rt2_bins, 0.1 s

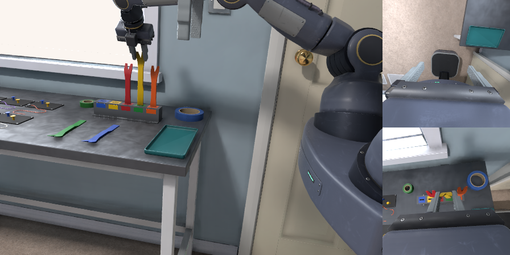R 681 -398 228, 3 -58 -81, -100 -1 -4, 29. L 433 14 329, 0 0 -100, 0 -100 0, 110. Camera 325 588 344, 15 -93 -33, -98 -18 7

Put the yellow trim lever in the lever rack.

0 128 129 126 128 128 128 209 128 128 128 128 128 128 0
